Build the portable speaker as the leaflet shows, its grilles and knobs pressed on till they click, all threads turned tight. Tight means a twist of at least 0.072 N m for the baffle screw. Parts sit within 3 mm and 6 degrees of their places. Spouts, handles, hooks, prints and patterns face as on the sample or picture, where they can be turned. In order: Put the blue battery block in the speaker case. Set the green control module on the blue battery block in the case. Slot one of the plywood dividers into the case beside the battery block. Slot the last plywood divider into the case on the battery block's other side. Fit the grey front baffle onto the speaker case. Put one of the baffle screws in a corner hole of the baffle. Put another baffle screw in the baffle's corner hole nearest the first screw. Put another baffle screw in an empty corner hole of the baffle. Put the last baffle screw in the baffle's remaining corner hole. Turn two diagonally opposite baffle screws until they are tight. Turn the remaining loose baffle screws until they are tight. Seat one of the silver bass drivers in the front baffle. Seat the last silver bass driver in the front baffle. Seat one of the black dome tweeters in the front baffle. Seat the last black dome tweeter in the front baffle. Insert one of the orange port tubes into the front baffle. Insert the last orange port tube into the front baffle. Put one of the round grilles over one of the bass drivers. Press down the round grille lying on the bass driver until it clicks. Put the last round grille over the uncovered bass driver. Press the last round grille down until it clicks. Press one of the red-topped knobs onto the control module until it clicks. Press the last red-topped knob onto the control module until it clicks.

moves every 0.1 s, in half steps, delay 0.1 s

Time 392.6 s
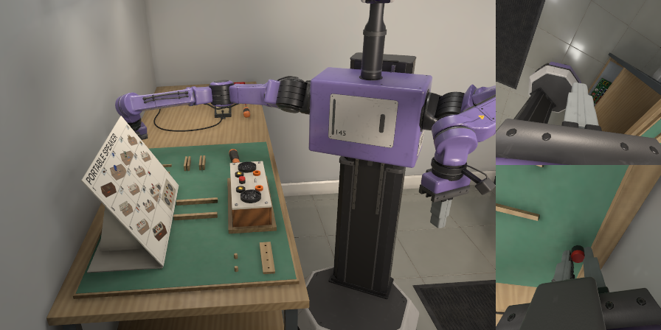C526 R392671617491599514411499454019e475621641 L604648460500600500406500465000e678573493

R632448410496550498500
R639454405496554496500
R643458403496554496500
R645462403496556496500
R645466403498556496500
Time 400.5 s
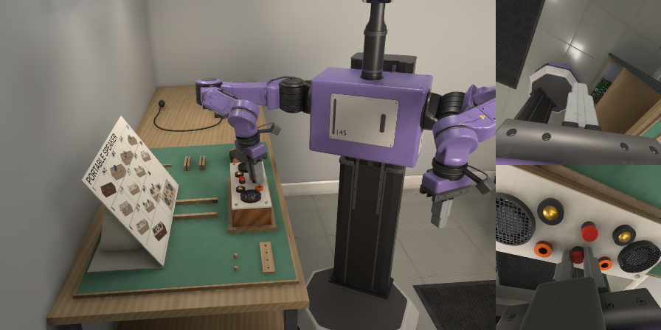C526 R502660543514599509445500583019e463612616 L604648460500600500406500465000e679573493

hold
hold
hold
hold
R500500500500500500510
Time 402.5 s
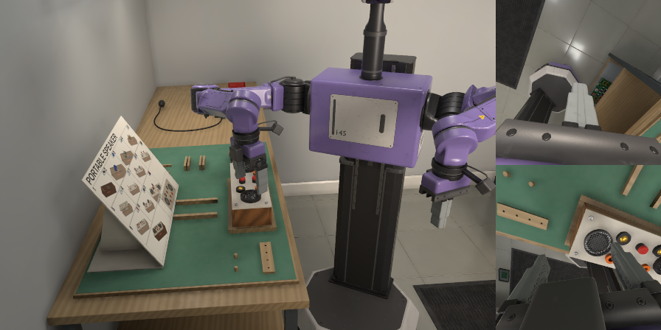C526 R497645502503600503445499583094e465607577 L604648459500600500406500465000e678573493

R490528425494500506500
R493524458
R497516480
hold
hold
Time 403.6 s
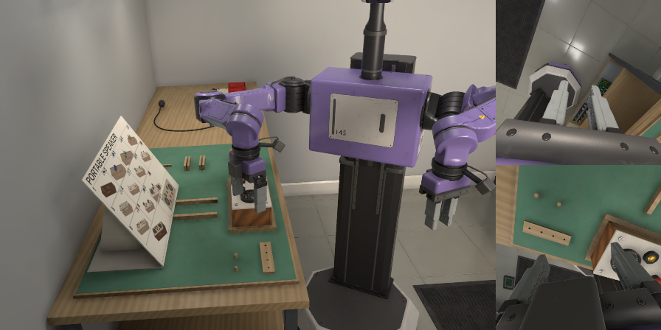C526 R496648492500600500445500583094e468609569 L604648459500600500406500465055e679573493

L500500500500500500540
L500500500500500500524
hold
hold
hold
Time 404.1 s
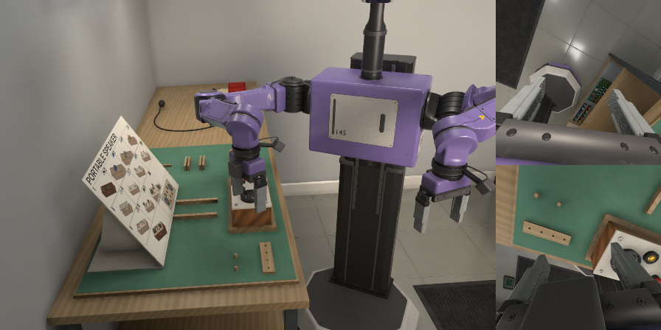C526 R496648492500600500445500583094e468609569 L604648459500600500406500465093e678573493

hold
hold
hold
hold
hold
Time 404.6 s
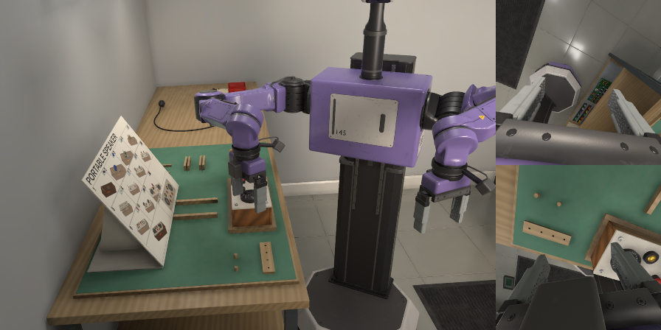C526 R496648492500600500445500583094e468609569 L604648459500600500406500465093e678573493

done
